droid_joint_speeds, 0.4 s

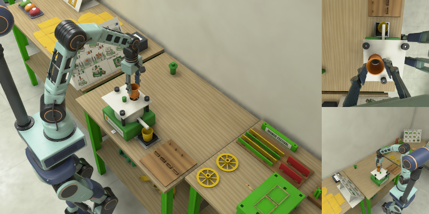R joints 27 18 31 113 -11 52 84, 453 0 1023, -1 0 -100, -96 -28 0, 53. Torso joints 383. Base. Camera -288 -1111 2264, 44 53 -72, 77 -64 0

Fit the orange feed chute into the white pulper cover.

[-0.01, 0.02, 0.00, 0.01, -0.02, -0.03, 0.02, 0.68, 0.000, 0.000, 0.000, 0.000]
